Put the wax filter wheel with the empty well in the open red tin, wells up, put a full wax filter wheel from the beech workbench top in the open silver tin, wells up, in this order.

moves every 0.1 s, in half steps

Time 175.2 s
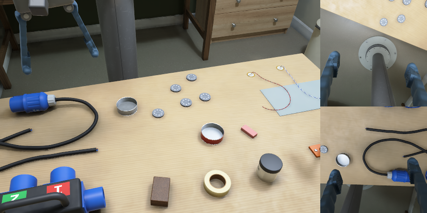C544 R448590377500600500410500457124e374542412 L526580458500600500410500457124e593531506

R500500500500500500482
R512506505499496498500
R531516514497490497464
R559528524494482493500
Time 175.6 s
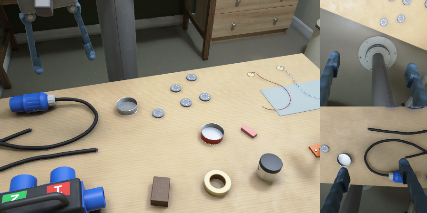C544 R451591378501600499411501455088e375543412 L526580458500600500410500457124e593531506

R586540535491476492475
R604550542490470488500
R614556547490466486480
R619556548490464486500e562562490
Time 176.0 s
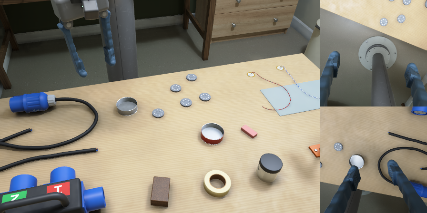C544 R467599384507600495419502441052e382548410 L526580458500600500410500457124e593531506

R619556548490464486500
R621558549490464486500
R621558549489464485500
R621558549489464485500
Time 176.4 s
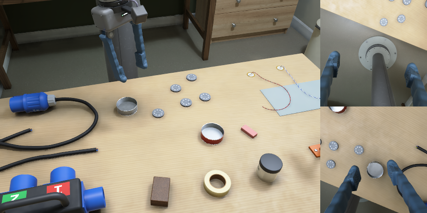C544 R486608392515598491433504426052e393558409 L526580458500600500410500457124e593531506

R619560550487464485500
R617564548487464485500e573576513
R614570547487464485500
R608578545489464485500
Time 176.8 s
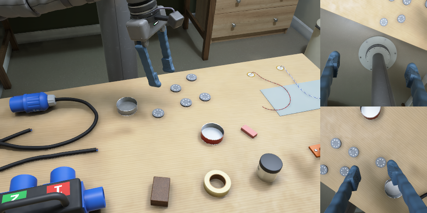C544 R504618399524596489449503414052e405569410 L526580458500600500410500457124e593531506

R603588542489464485500
R589590538490466486500
R576586531490470488500
R557570522491476490500
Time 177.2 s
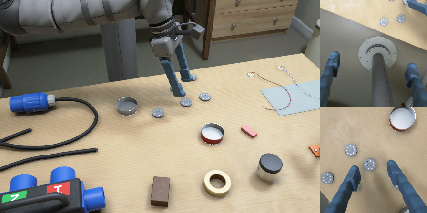C544 R518632405532594490466502406052e414581415 L526580458500600500410500457124e593531506

R541552517493482492500
R524534510
R512518505497494497500
hold
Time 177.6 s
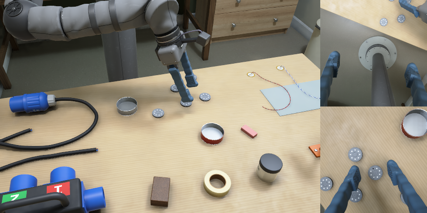C544 R522637407535593490472500404052e416586418 L526580458500600500410500457124e593531506

hold
hold
R500504500
R500518500
R500532500
